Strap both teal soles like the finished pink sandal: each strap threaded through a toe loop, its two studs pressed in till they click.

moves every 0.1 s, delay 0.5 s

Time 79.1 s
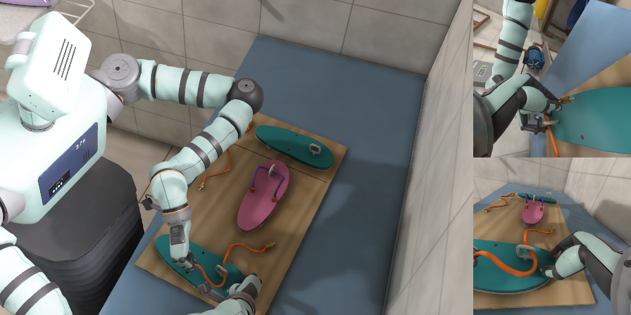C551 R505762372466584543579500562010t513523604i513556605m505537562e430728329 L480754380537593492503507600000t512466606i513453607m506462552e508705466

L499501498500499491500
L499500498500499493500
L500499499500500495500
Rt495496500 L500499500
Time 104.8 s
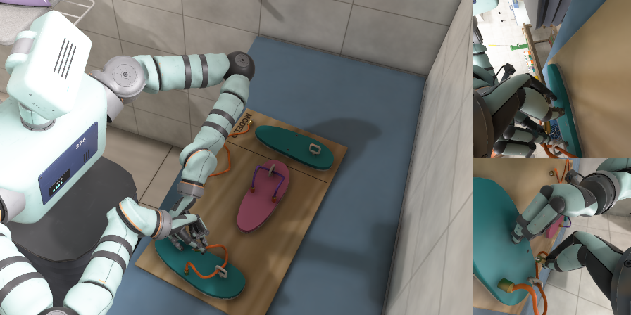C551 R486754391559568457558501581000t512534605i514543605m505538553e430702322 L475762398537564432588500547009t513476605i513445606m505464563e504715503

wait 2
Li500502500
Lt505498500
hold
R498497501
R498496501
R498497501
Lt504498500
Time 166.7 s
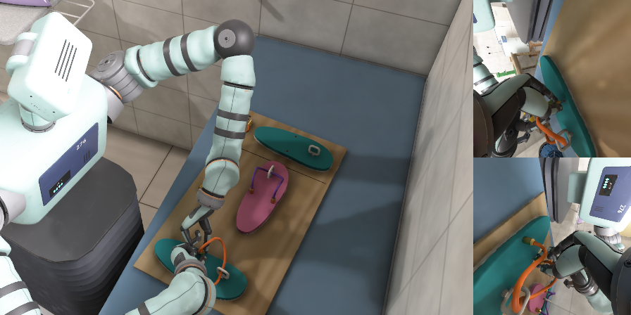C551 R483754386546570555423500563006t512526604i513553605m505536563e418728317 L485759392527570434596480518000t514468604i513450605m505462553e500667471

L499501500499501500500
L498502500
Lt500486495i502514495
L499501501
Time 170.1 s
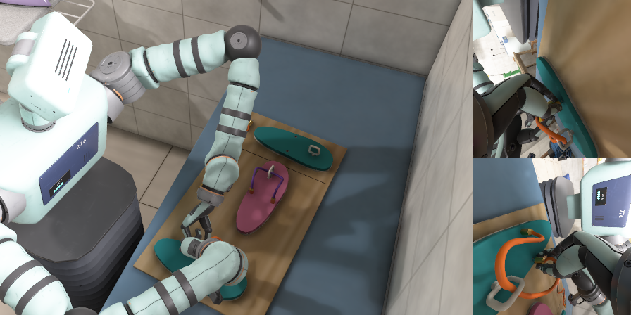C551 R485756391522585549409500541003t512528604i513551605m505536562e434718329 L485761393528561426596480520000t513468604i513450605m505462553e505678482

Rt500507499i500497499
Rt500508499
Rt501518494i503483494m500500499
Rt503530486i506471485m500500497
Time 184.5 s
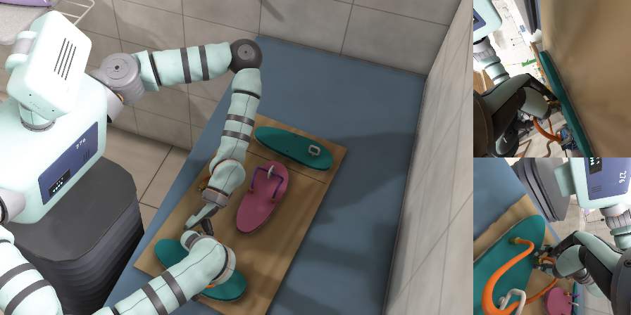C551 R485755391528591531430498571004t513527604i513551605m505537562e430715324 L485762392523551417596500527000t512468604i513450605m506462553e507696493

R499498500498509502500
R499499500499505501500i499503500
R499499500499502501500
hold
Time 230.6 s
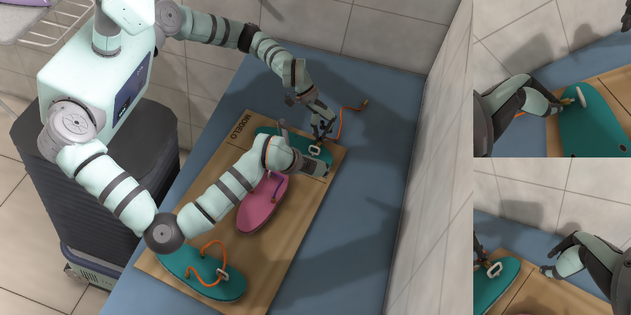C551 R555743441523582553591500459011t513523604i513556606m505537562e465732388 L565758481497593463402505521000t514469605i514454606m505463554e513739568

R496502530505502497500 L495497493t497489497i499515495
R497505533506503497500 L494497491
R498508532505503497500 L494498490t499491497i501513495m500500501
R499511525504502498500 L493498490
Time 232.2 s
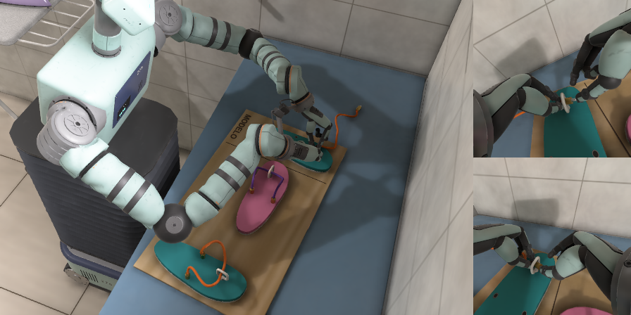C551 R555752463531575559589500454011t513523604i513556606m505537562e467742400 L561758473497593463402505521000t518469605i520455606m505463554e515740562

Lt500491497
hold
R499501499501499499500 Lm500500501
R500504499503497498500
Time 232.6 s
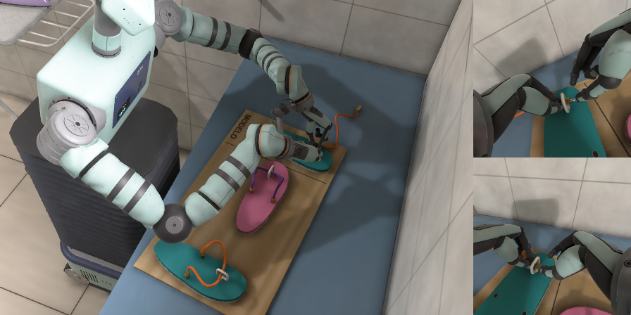C551 R555752463531575559589500454011t513523604i513556606m505537562e467742400 L561758473497593463402505521000t514468605i514453606m505463554e515740562

R501507500504495498500
R502510501504495498500
R502510502503496498500
R501508503502497499500
R500505503
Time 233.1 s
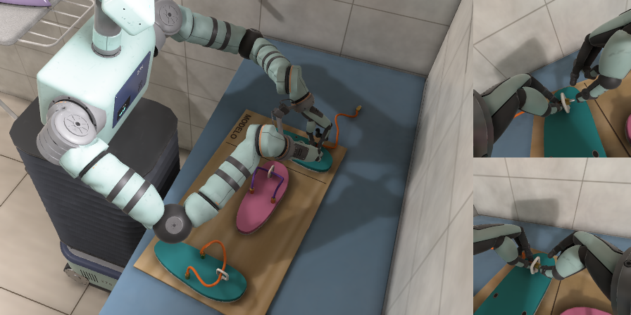C551 R555753463531574560589500454011t513523604i513556606m505537562e467742400 L561758473497593463402505521000t514468605i513453606m505463555e515740562

R500502503
hold
R499499500
Rt500502500i500496500
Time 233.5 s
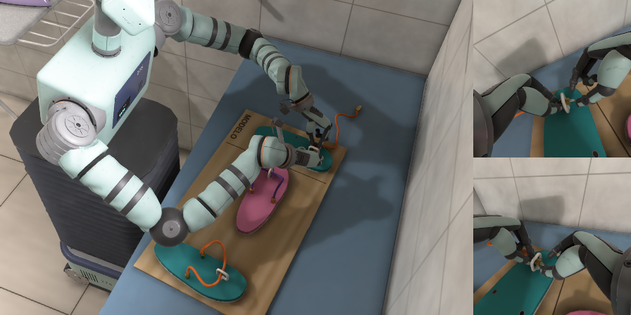C551 R557757463528570566592499461011t513523604i513556606m505537562e465745399 L561758473497593463402505521000t514468605i513453606m505463556e515740562

Rt500504500i501493500
Rt500504500i501493500
Rt500504500i501493500
Rt500504500i501493499
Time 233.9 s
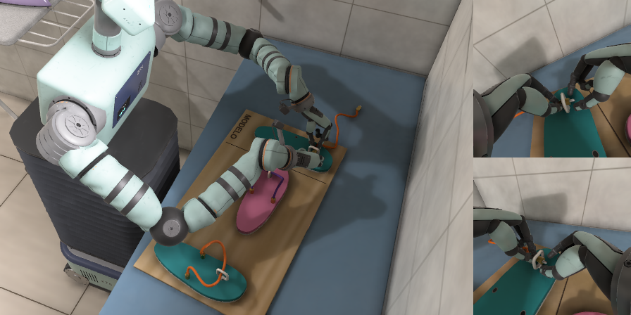C551 R557759464528569566592500462011t513523604i513556606m505537562e465745400 L561758473497593463402505521000t514468605i513453606m505463556e515740562

Rt500504500i501493499
Rt500505500 Lt500489497i503515495
Rt500502499i500498499 Lt500488496i503516494m500500499
Rt501506498i501494498m500500499 Lm500500498
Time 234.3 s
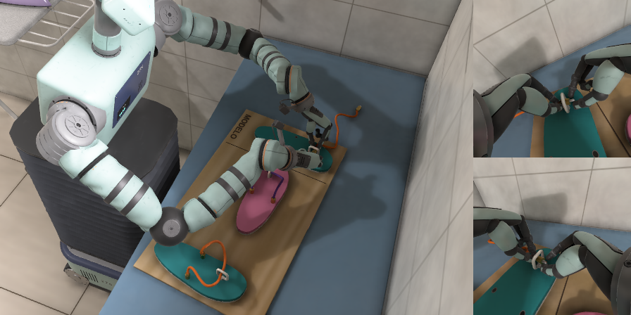C551 R557759464528569566592500462004t513526604i513549606m505537562e465745400 L561758473497593463402505521000t514468605i513453606m505463556e515740562

Rt501508497i501493497m500500497 Lt497491497i499513495m500500499
Rt501508497i501493497 Lt497491497m500500501
Rt501509497i501492497m500500497 Lt498490497i500515495
Rt501505499i501496499m500500497 Lt499492497i502514495
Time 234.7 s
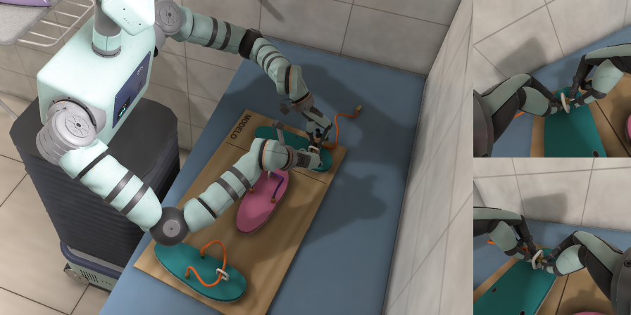C551 R557759464528569566592500462000t513529605i514544606m505537562e465745400 L561758473497593463402505521000t515468605i515454606m505463556e515740562

Rt500499501i499504501m500500503
Rt500502501 Lt499490497i501515495
Rt501504501 Lt499491497i502514495
Rt501498500i499506500
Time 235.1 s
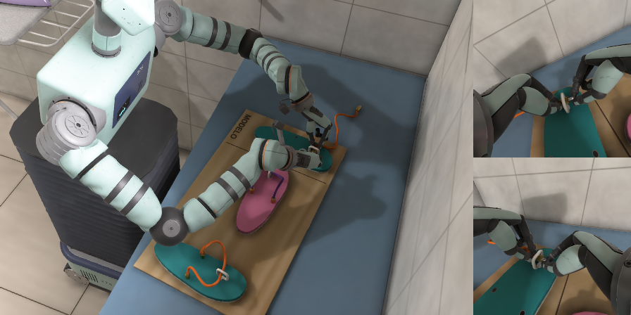C551 R557759464528569566592500462000t512532603i514541604m505537559e465745400 L561758473497593463402505521000t514468605i513453607m505463555e515740562

Rt501491500i499512500 Lt500489497i503514495
Rt501489499i499510500 Lt500488496i503515495m500500499
Rt501491499i500506500 Lt500486496i503516494m500500498
Rt500497500i500501500 Lt498490497i500512496
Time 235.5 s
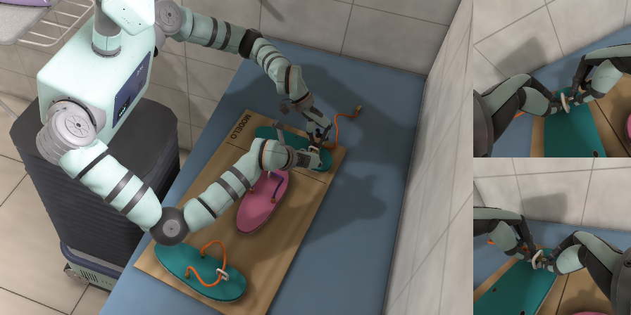C551 R557759464528569566592500462000t512533604i514544605m505537561e465745400 L561758473497593463402505521000t514468605i513454606m505463556e515740562

Rt500501500 Lm500500499
Lm500500501
hold
Li500513495
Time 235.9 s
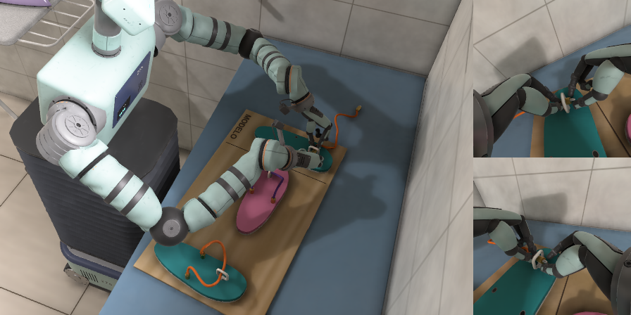C551 R557759464528569566592500462007t513525604i513554605m505537562e465745400 L561758473497593463402505521000t516469605i517455606m505463555e515740562

Lt498490497i500514495m500500501
Lt498491497i500513495
hold
R498498500
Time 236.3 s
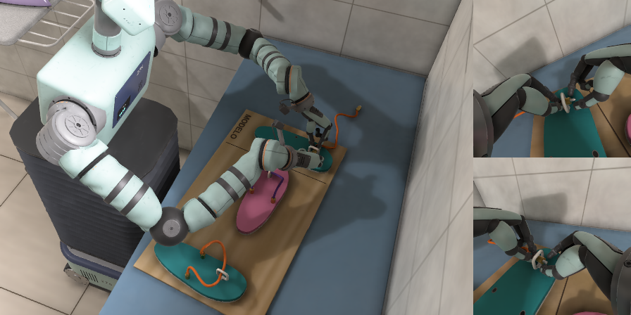C551 R557759464528569566592500462008t513524604i513554605m505537562e465745400 L561758473497593463402505521000t516468605i516454607m505463555e515740562

R499495502
R500492504
R500494503
hold
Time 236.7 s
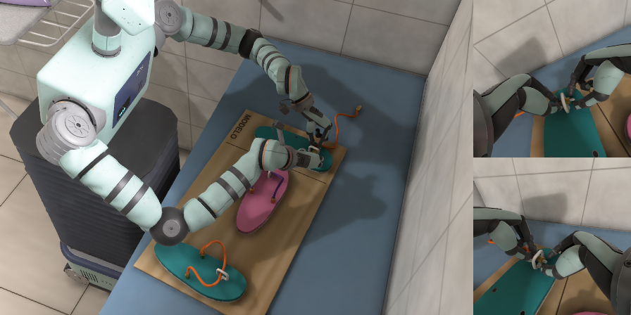C551 R557759464528569566592500462008t513525604i513554605m505537562e465745400 L561758473497593463402505521000t515468605i515453607m505463556e515740562

hold
Rt500502500i500498500
Rt500504500i500496500
Ri500496500
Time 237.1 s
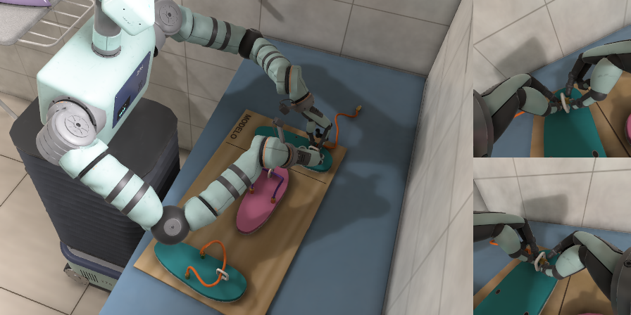C551 R557757465528569566592500462008t513525604i513554605m505537562e466745401 L561758473497593463402505521000t514467605i514452607m505463556e515740562

R499498500t499504500i500495500
Rt499503500i500495500
Rt500503500i501495500
Rt500501500i500498500
Rt501503499i501496498
Rt501505498i501495498m500500497 Lt499491497i502516495
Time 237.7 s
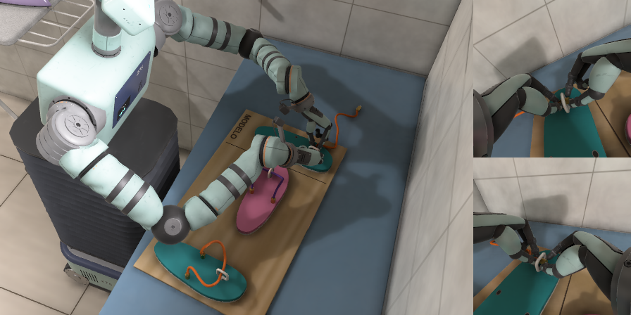C551 R557757466528569566592500462003t513528604i513551605m505537562e466745401 L561758473497593463402505521000t514467605i514452607m505463556e515740562

Lt499490496i502517494m500500499
Rt500504499i500496499 Lt499488496i502518494m500500498
Rm500500497
hold
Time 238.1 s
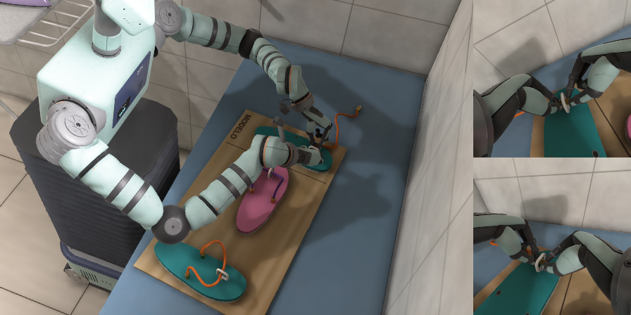C551 R558757466528569566592500462000t513530604i514547606m505537562e466745401 L561758473497593463402505521000t514467605i514452607m505463556e515740562

Rm500500497 Lm500499499
R499498500t501504499 Lt499484494i501519492
Rm500500498 Lt499482493i501521491
Rt500501500i500501500m500500501 Lt499483494i501520492
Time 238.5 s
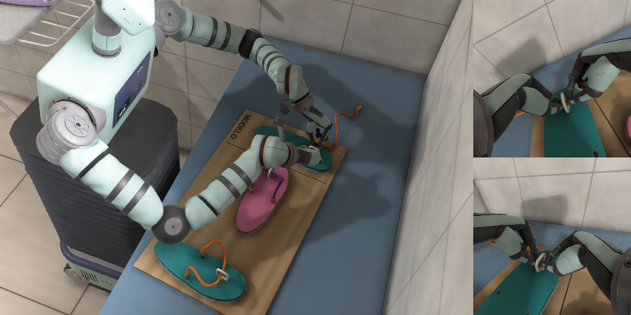C551 R558757466528569566592500462000t513533603i514543604m505537559e466745401 L561758473497593463402505521000t514469605i514454606m505463555e515740562

Rt500495501i499507501 Lt500487496i503517494m500500499
Rt500492501i499510501m500498504
Rt500491501i499509501m500499504
Rt500494500
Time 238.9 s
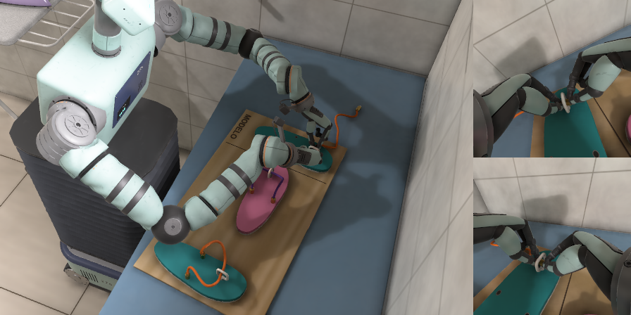C551 R557757465528569567592500462000t513533603i514543604m505537556e466745401 L561758473497593463402505521000t515469605i516454606m505462553e515740562

Rt500498500m500500502 Lt500489496i503515495
Rm500500502 Lt499491497i502513496m500501502
Lt499490497i501514495
Rm500501501 Lt499489496i501515494
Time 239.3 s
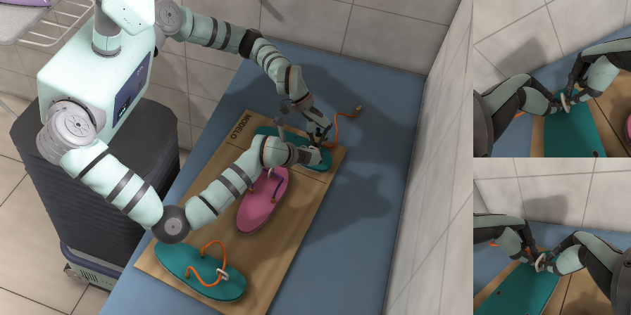C551 R558757465528569566592500462000t513530604i513548605m505537558e466745401 L561758473497593463402505521000t514468605i513454606m505462553e515740562

Lt500488496i503516494
Lt500491497i503514495
R498498499 Lt499490497i501515495
Lt499489496i501516494
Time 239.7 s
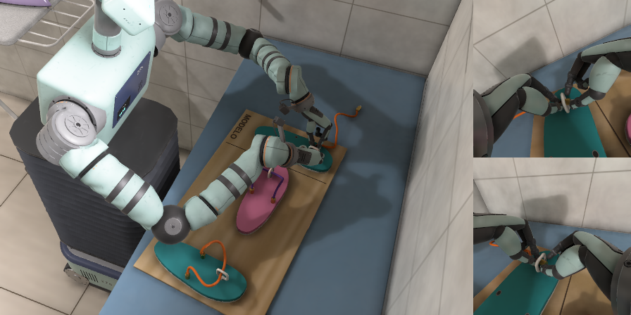C551 R558757466528569566592500462007t513525604i513554606m505536561e466745401 L561758473497593463402505521000t515468605i515454606m505462553e515740562

R498499499 Lt499488496i502518494
R497501499 Lt500489496i503516494m500499499
R497502499 Lt500490497i503514495m500499500
R497501500 Lt499491497i502513496m500500501
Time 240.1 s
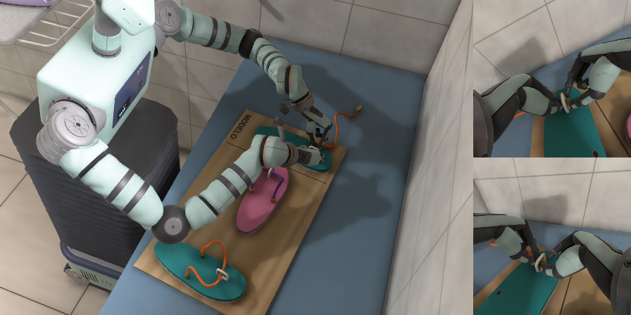C551 R558757465528569566592500462008t513525604i513554606m505537562e466745401 L561758473497593463402505521000t515468605i515453607m505463554e515740562

R498500500 Lt499490497
Lt499489497i501515495
Lt499491497i502513495
hold
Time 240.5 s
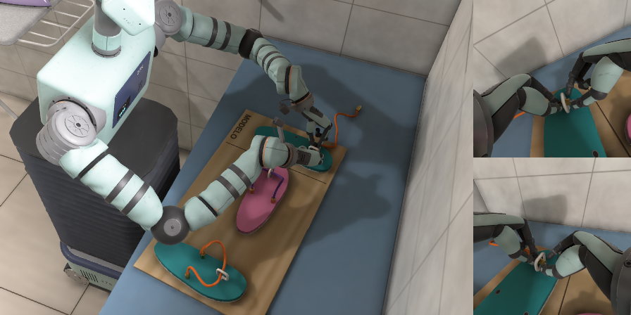C551 R557758465528569566592500462008t513525604i513554606m505537562e465745400 L561758473497593463402505521000t514469605i513454606m505463554e515740562

Lm500500501
hold
hold
R498499500
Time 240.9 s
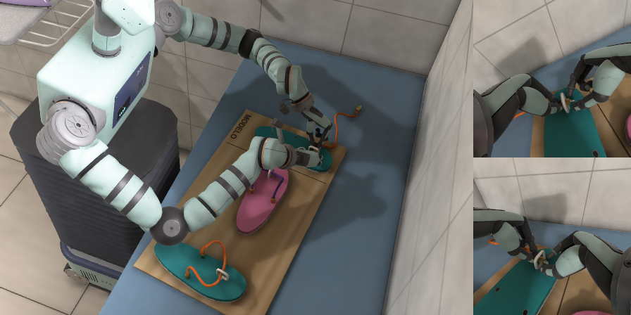C551 R557758465528569566592500462008t513525604i513554606m505537562e465745400 L561758473497593463402505521000t514468605i513454606m505463555e515740562

R499500500t500503500i500496500
R499499500t500505500i501494500
Rt500505500i501493500
Rt500505500i501493500
Rt500505500i500498499 Lt500491497i503516495
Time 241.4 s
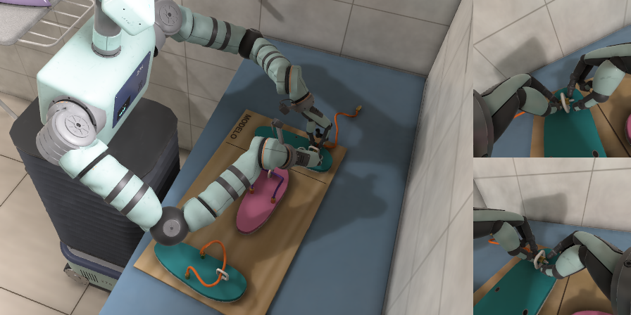C551 R557758465528569566592500462008t513525604i513554606m505537562e465745400 L561758473497593463402505521000t514467605i513452607m505463556e515740562

Rt500503499i501494498 Lt500490497m500500499
Rt501508497i502489495m500500498 Li503517494m500500498
Rt501513495i502486494m500500497 Lt499491497i501513495m500500499
Rt501513495i502489494 Lt499490497i501514495
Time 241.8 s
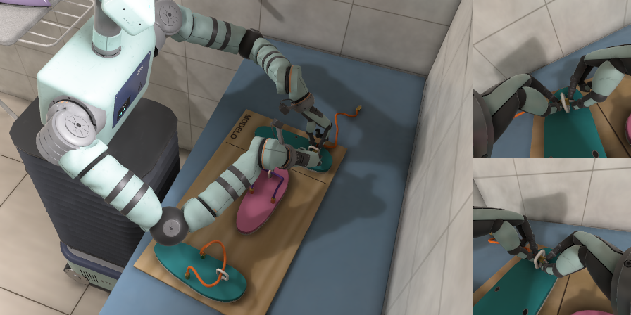C551 R557759465528569566592500462002t513528605i514549606m505537562e465746401 L561758473497593463402505521000t514467605i513452607m505463556e515740562

Rt501514495i502487495m500500497 Lt499489496i502516494m500500501
Lt500491497i503514495
Rm500500497
hold
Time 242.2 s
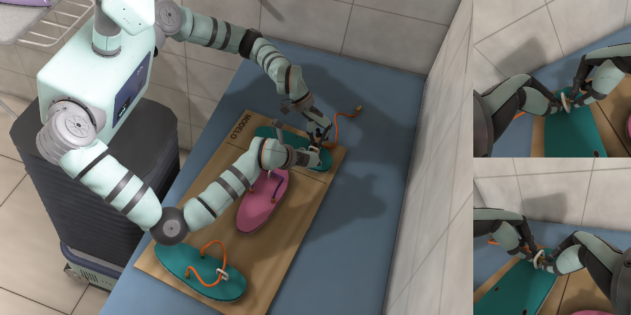C551 R557759465528569566592500462000t513530605i514544606m505537562e465746400 L561758473497593463402505521000t515468605i515454606m505463555e515740562

Li501514495m500500501
Rm500500498 Lt498492497
Lt498495498i500510497m500501502
Lt499502500i500501499m500501504
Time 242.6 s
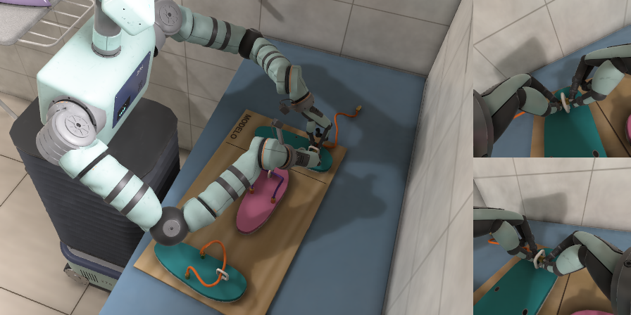C551 R557759465528569566592500462000t513532604i514545606m505537558e465746400 L561758473497593463402505521000t514468605i513453606m505463555e515740562

Rm500500498 Lt499505500i500495499m500500505
Lt499505500i500493499m500500505
Lt499505500i499492498m500500503
Rt501506498i501494497m500501499 Li499495499
